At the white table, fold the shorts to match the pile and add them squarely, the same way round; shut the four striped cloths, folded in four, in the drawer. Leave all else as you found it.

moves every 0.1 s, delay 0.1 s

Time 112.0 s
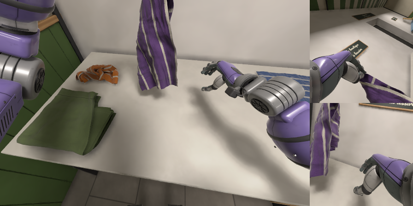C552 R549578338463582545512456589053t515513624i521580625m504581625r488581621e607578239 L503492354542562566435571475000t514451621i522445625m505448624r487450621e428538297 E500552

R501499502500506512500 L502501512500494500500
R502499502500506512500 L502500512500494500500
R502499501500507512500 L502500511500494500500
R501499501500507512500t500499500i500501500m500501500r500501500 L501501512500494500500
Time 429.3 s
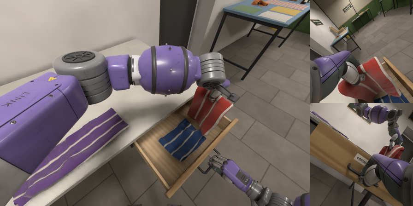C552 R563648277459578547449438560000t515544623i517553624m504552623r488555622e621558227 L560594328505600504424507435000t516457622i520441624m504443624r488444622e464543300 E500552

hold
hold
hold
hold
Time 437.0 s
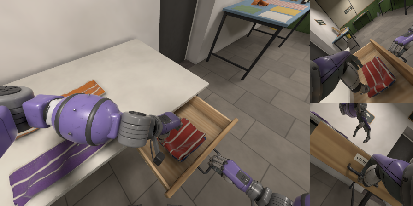C552 R563648277459578547449438560000t515544622i517553624m504552623r488555622e621558227 L514607297507600506424509435062t515492624i521414625m504414625r487414622e417554288 E500552

L462487513498500501500t500504500i500497500m500497500r500497500
L457493515t500502500
L454496515499500501500t500503500i500497500m500497500r500498500e462478472
L454496515r500498500
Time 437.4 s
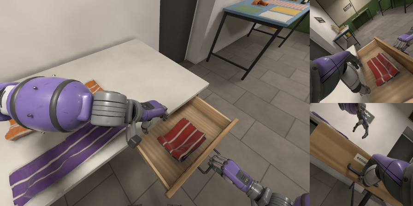C552 R563648277459578547449438560000t515544623i517553624m504552623r488555622e621558227 L498600303505600504424506435069t515495624i521411625m504411625r487410622e402544281 E500552

L454496516t500502500
L455497515499500501500t500502500i500498500m501498500r500498500
L454496515
L454496515499500501500t500502500i500498500m500498500r500498500
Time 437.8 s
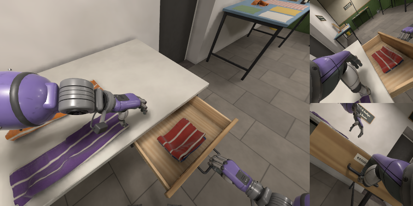C552 R563648277459578547449438560000t515544622i517553624m504552623r488555622e621558227 L478599309504600502424505435074t515498624i521409625m504409625r487408622e389536268 E500552

Ri503485494m501495498r500497499 L455496515
L454496515499500501500t500502500i500499500m500499500r500498500
L454496514t500501500i500499500m500499500
R502496499 L454496515499500501500t500501500i500499500m500499500
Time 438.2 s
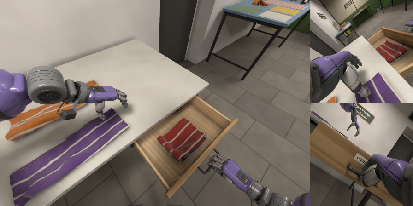C552 R564648277460578547449438560000t516544623i522553624m504552624r487555622e621558227 L458597316503600501424503435078t515500624i521407625m504407625r487406622e381532255 E500552

Rt502530483i497484492r501496499 L455497514m500499500
L454499514
L454503512e496497489
L454505512
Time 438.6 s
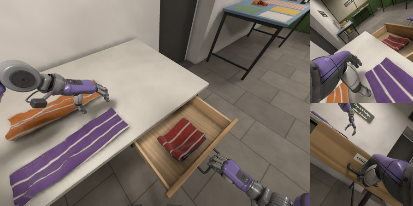C552 R564648277460578547449438560000t516544623i521553624m504551624r488555622e621558227 L438596322503600500424502435079t515501624i521406625m504406625r487406622e378531248 E500552

L454506512
Rt503530483r500495498 L453507511499501500500
L454506511
L455506511500500501500
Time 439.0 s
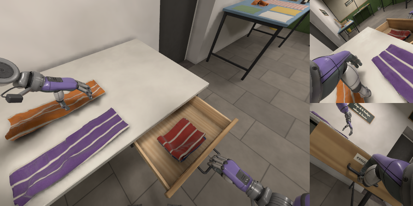C552 R563648277460578547449438560000t516544623i520553624m504551624r487555622e621558227 L418598327503600499424502435080t515501624i521406625m504406625r487406622e377531246 E500552

L454506511
L454507512
L457511511e506504517
L462516510
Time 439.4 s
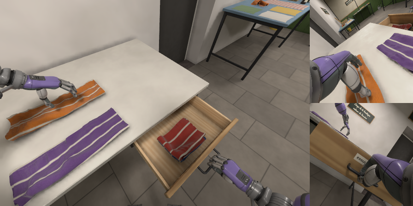C552 R563648277460578547449438560000t516544623i520553624m504551624r487554622e621558227 L398601332503600499424502435080t515501624i521406625m504406625r487406622e379533249 E500552

L472518509
L483520505
L493512502
L498504500
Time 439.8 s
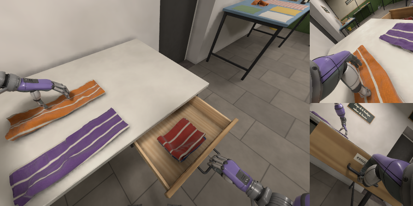C552 R563648277460579547449438560000t516544623i520553624m504551624r487554622e621558227 L386609336503600499424502435080t515501624i521406625m504406625r487406622e382537256 E500552

hold
hold
Rt504530483r501494498 L499502500
L500505501
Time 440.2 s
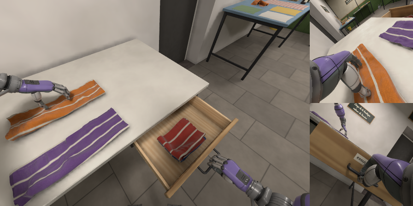C552 R563648277460578547449438560000t516544623i520553624m504551624r487554622e621558227 L386610336502600499424501435080t515501624i521406625m504406625r487406622e382537257 E500552

L501509501
L501511501
L500511500
L500511500
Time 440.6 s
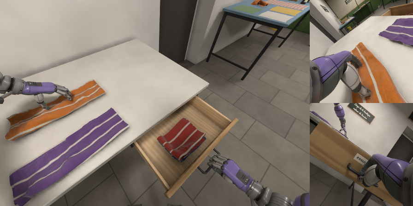C552 R563648277460578547449438560000t516544623i520553624m504551624r487554622e621558227 L386613336502600499424501435080t515501624i521406625m504406625r487406622e383539258 E500552

L500509500
Rr501493497 L500507500
L499505499
L499505499
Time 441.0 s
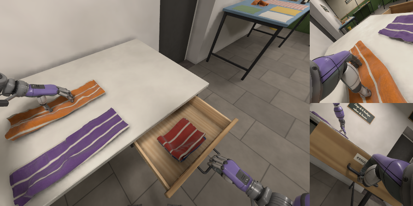C552 R563648277460578547449438560000t516544623i520553624m504551624r487554622e621558228 L386616337502600500424501435080t515501624i521406625m504406625r487406622e384541260 E500552

hold
Lm499499500
Lt500498500i500501500m499500500r500502500
L499505499499500500500t500497500r500501500
Lt500496500i500503500m500503501r500502500
Lt500494501m500502501r500506500
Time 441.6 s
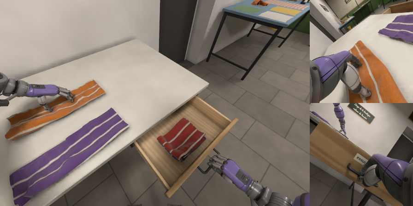C552 R563648277460578547449438560000t516544623i520553624m504551624r487554622e621558228 L386616337502600499424501435080t515502624i521407625m504406624r487407622e384541260 E500552

Lt500486501i500507501m500505501r500507500
Lt500480500i500510500m500507500
Lt501480500
Rr502492497 Lt501482499i500508500m500507500r500503500
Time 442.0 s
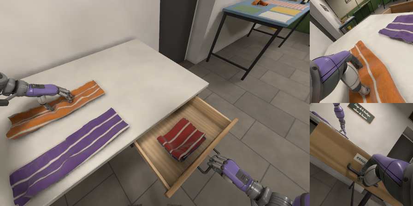C552 R563648277460578547449438560000t516544623i520553624m504551624r487554622e621558228 L386616337502600499424501435064t515492624i521415626m504411625r487413622e384541260 E500552

Lt501483499i500509500m500508500r500507500
Lt501489499m500508500r500508500
Lt500495499i500505499r500507500
Lt500501500i500501499r500503500
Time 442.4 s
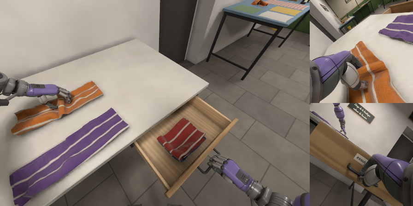C552 R563648277460578547449438560000t516544623i520553624m504551624r488553623e621558228 L386616337502600499424501435041t516477624i521423625m505420625r487421622e384541260 E500552

Lt500507501i500497500m499499500r500498500
Lt500510501i500495501r500495500
Lt499511501i500495501m500498501
Lt499512501i500495500m500498501
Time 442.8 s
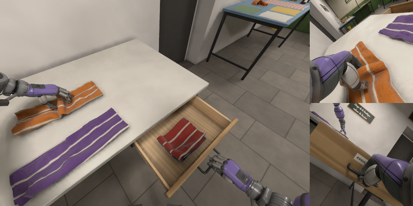C552 R563648277460578547449438560000t516544623i520553624m504551624r488553623e621558228 L386616337502600499424501435045t515480624i521422625m504420625r487419622e384541260 E500552

Lt500511501
Lt500510501i500496500m500498501
Lt500503500i500502500m500502500r500503500
Lt500494500i500504500m500501500r500506500
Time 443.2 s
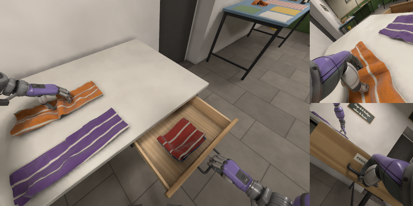C552 R563648277460578547449438560000t516544623i520553624m504551624r488553623e621558228 L386616337502600499424501435054t515488625i521417625m504419625r487418622e384541260 E500552

Lt501486499i500507500m500503500
Lt501480497i500509499m500505499
Lt501481497i500509499m500505499r500502500
Lt501486497i500509498m500506499r500504500
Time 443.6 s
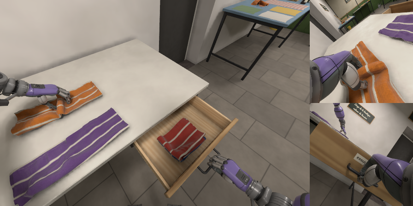C552 R563648277460578547449438560000t516544623i520553624m504551624r488553623e621558228 L386616337502600499424501435035t515474623i521425625m504423624r487424622e384541260 E500552

Li500508499m500505500r500506500
Lt500495499i500507499m500505500r500505500
Lt500500501i500503500m500503501r500504500
Lt500500501i500503500m500502501r500504500
